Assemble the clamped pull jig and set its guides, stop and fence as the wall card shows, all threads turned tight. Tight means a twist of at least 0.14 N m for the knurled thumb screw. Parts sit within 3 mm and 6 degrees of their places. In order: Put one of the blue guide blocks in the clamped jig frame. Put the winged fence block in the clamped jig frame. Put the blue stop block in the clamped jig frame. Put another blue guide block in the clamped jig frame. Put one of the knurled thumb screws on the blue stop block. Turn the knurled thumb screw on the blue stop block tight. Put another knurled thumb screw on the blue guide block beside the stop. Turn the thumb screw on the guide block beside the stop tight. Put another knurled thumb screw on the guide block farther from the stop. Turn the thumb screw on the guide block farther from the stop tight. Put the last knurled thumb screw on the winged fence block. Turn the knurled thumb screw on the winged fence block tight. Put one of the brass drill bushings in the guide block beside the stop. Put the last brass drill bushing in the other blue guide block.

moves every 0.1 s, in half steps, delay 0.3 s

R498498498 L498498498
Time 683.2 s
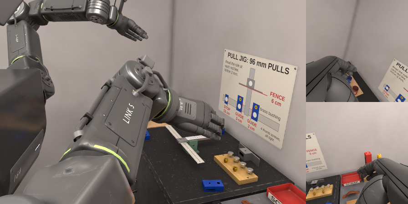C519 R524555380515566573598497482080t513490603i518589604m503590605r489590602l476588586e478542279 L494521498583555508510500400081t513510603i518411604m503410605r489410602l476412586e387508489

hold
Li501500500r500509501l500502501
Lm501500500r500536496l502520506
Li502500500m502500500r502553473l505545497
Lr502543457l506551473
Lr502520462l503532461
Ll502510471
Lr500500495l500500486
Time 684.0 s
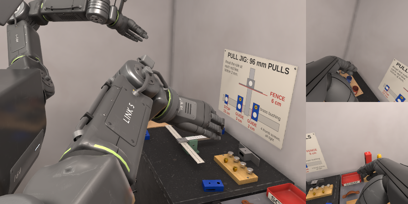C519 R524555380515566573598497482080t513490603i518589604m503590605r489590602l476588586e478542279 L494521498583556508510500400081t513510603i519411604m504410605r489447596l478435591e387508489

Lr500499496l501499495
L498500498
L501502496503504504500r500500498
L507508493505508509500r500500499
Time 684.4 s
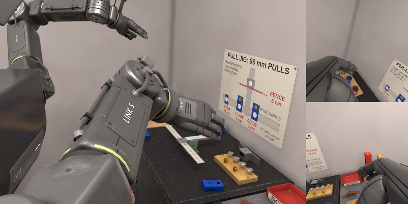C519 R524555380515566573598497482080t513490603i518589604m503590605r489590602l476588586e478542279 L494521498583556508510500400081t513511603i520411604m505410605r491467559l482468553e387508489

L516514487509516519500e522502511
L524520482514524526500e531504518
L531528477518532536500e540508522
L536538472523540543500e546508525
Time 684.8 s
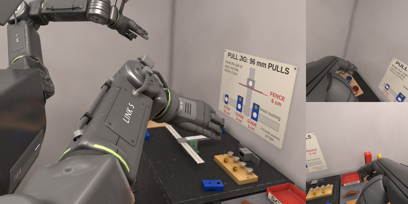C519 R524555380515566573598497482080t513490603i518589604m503590605r489590602l476588586e478542279 L494522498581558507507502400081t513511603i520411604m505410605r491466556l482467550e388508489

L540546470526548549500e555512528
L542554467528556554500e559518531
L540560468531564558500e564526535
L538568470533570560500e568534536
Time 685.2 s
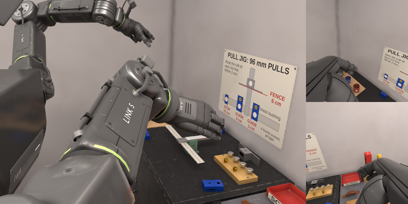C519 R524555380515566573598497482080t513490603i518589604m503590605r489590602l476588586e478542279 L499527494569572500488512401081t513511603i520411604m505410605r491466556l482467550e393508492

L536574472535578559500e568544538
L533578477535584559500e569552540
L528584484535592557500e566560538
L521586491535596555500e560568537
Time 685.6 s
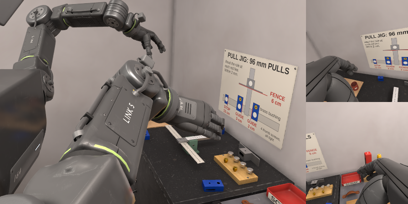C519 R524555380515566573598497482080t513490603i518589604m503590605r489590602l476588586e478542279 L505538489541591495451518415081t513511603i520411604m505410605r491466556l482467550e403512497

L514590502532600552500e552580537
L508590511531604546500e545582532
L504592524528604540500e533586529
L497594535527604532500e522588525
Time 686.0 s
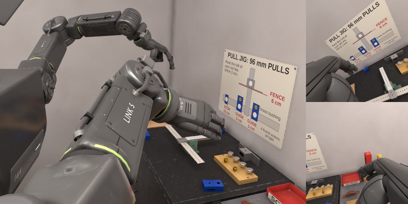C519 R524555380515566573598497482080t513490603i518589604m503590605r489590602l476588586e478542279 L509552486509600502412509453081t513511603i520411604m505410605r491466556l482467550e414520503

L490594544524602525500e510592523
L484594553523600519500e499590518
L477592562522596513500e488582514
L470590567522592509500e479574511
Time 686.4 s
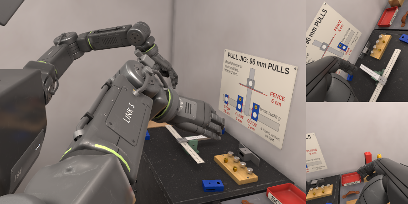C519 R524555380515566573598497482080t513490603i518589604m503590605r489590602l476588586e478542279 L510567491492598518401490508081t513511603i520411604m505410605r491466556l482467550e420534508

L464586572519586503500
L460582573518580499500
L456576573517572495500e460554502
L452570570517566495500e460542500
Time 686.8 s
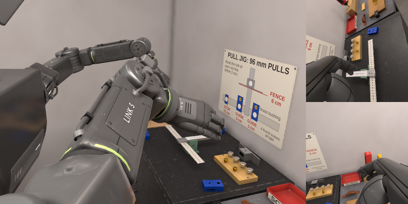C519 R524555380515566573598497482080t513490603i518589604m503590605r489590602l476588586e478542279 L507582501498595532419480555081t513511603i520411604m505410605r491466556l482467550e419548511

L450562568517558493500e457534496
L449554562517552493500e459528496
L452544558517546491500e463522495
L455536549515538494500e467518495
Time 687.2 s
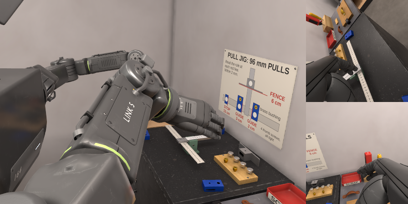C519 R524555380515566573598497482080t513490603i518589604m503590605r489590602l476588586e478542279 L501594513514591538446475580081t513511603i520411604m505410605r491466556l482467550e412558511

L460528540513530494500e469514495
L466520531511524494500e475508496
L475514522508518497500
L484508513
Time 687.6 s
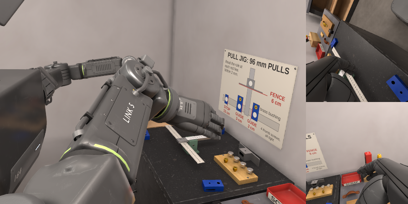C519 R524555380515566573598497482080t513490603i518589604m503590605r489590602l476588586e478542279 L494601523528587540466470589081t513511603i520411604m505410605r491466556l482467550e406562510

hold
L496500501
hold
hold
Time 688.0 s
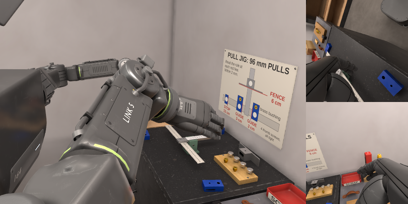C519 R524555380515566573598497482080t513490603i518589604m503590605r489590602l476588586e478542279 L490604527533585541474467591081t513511603i520411604m505410605r491466556l482467550e402564510

hold
hold
L497496496
L495496495
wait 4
L500492498t500499500i500502501
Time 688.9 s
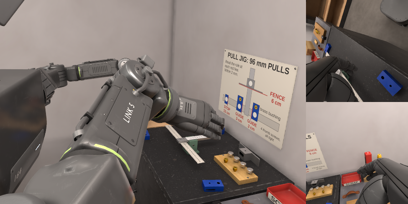C519 R524555380515566573598497482080t513490603i518589604m503590605r489590602l476588586e478542279 L490604527533585541474467591081t513511603i520411604m505410605r491466556l482467550e402564510

L500486498498500500500t500494502i500504502m500503501r500500499l500500499
L500486498t500499500i500501500m500502500r501500500l500501500
L498490498498502498500r501500500e504508499
L498494500498502498500r500500501
L498500500496502499500t500501500i500499500r499500500
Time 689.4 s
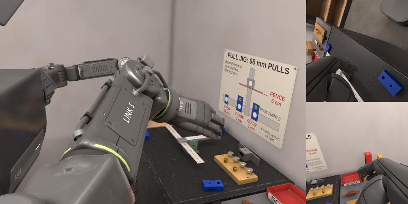C519 R524555380515566573598497482080t513490603i518589604m503590605r489590602l476588586e478542279 L490603527533585540474467591081t513508604i520414605m505412606r492466555l482467550e402564510

L501522504486502500500l500499500
L505548509476504502500t500497501i500503501m500502500
L510582513466506501500t500497501
L513606516460508502500
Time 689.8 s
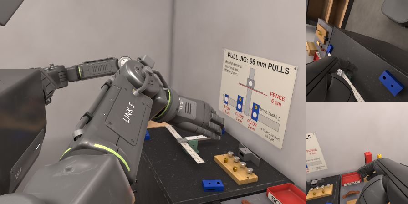C519 R524555380515566573598497482080t513490603i518589604m503590605r489590602l476588586e478542279 L490602527534586538475469592081t513509604i520412605m505413605r492466556l482468550e402565510

L510616515460506502500
L505606519466504501500e616432503
L503580518480500499500e604448494
L502552514490500498500e582468494
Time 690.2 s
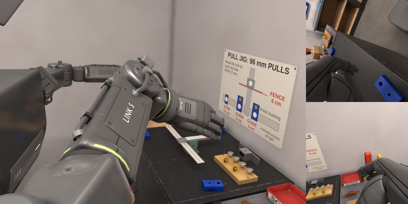C519 R524555380515566573598497482080t513490603i518589604m503590605r489590602l476588586e478542279 L492616528534592520479487597079t513507604i520415606m505414605r491466556l482467550e408562511

L501528504
hold
hold
hold
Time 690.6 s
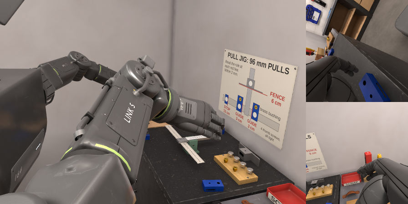C519 R524555380515566573598497482080t513490603i518589604m503590605r489590602l476588586e478542279 L493629531533594507481499598079t513506605i520415606m505414605r491466556l482467550e424553511

hold
L502500498
L504504497500498500500
L501508496
hold
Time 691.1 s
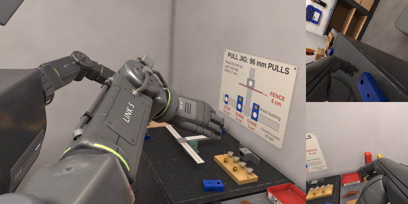C519 R524555380515566573598497482080t513490603i518589604m503590605r489590602l476588586e478542279 L493631531534594507481500598079t513506605i520415606m505414605r491466556l482467550e426553510

L497504494
hold
hold
hold
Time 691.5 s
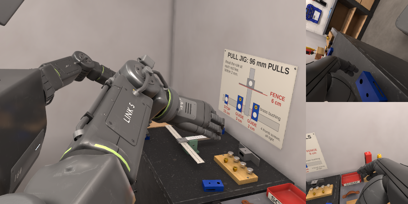C519 R524555380515566573598497482080t513490603i518589604m503590605r489590602l476588586e478542279 L493632531534594507480500598079t513506605i520415606m505414605r491466556l482467550e427553510

hold
R498504498 L498500498
R498514498e500514502 L498510498e498516502
R498522498e502526502 L498520498e500526502
R497524496 L498522498e500530500
